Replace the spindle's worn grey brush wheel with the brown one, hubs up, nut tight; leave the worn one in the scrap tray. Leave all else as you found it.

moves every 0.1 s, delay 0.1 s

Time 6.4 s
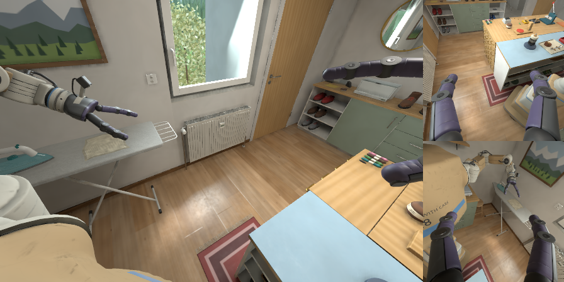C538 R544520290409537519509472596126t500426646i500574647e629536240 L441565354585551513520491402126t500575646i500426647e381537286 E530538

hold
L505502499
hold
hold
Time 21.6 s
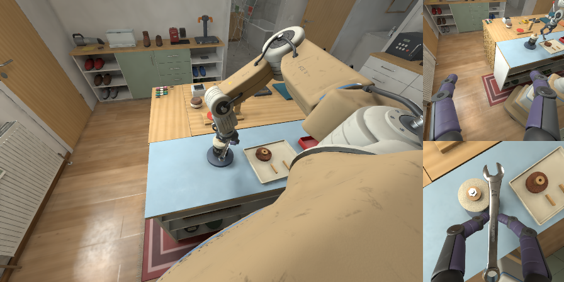C547 R521633368515590542594500467012t500486646i500514647e549538361 L365562212513551585599491490126t500575646i500426647e411534134 E458548

R490502494499497500500
R496502499
hold
R499503503
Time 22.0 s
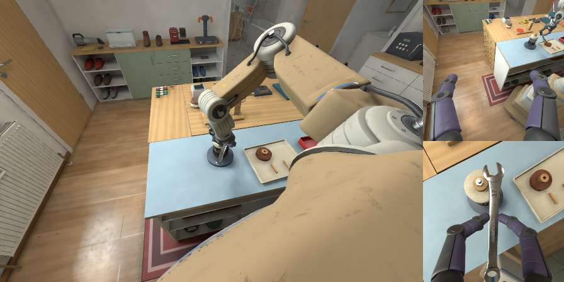C547 R519633367514590542595500468012t500486646i500514647e546536360 L365562212513551585599491490126t500575646i500426647e411534134 E458548

R498504502499499501500
R494509497499496501500
R490514492499493500500
R488517490499492500500
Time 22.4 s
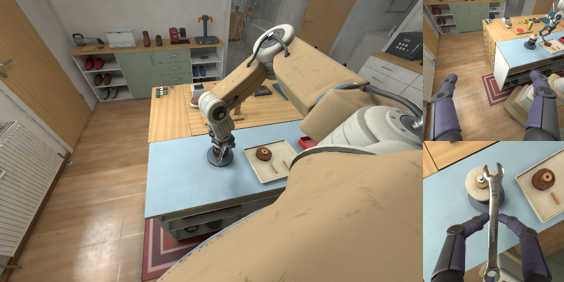C547 R516636364511590542597500474012t500486646i500514647e544538360 L365562212513551585599491490126t500575646i500426647e410534134 E458548

R490517491499492500500
R493516495
R497515499
R498514502
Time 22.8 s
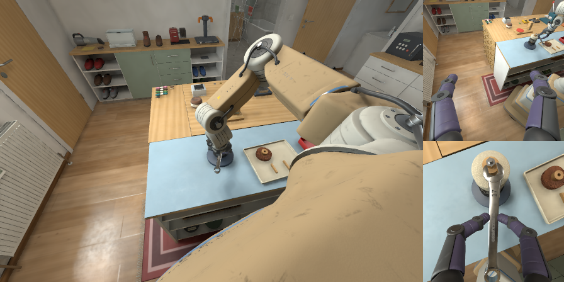C547 R514641361509590543598500480012t500486646i500514647e540543359 L365562212513551585599491490126t500575646i500426647e411534134 E458548

R499513503
R500509503
hold
hold
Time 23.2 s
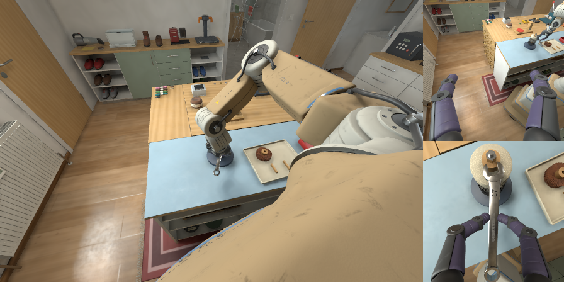C547 R514644361509590542598500480012t500486646i500514647e540545359 L365562212513551585599491490126t500575646i500426647e411534134 E458548

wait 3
R499502503
hold
hold
R500503503
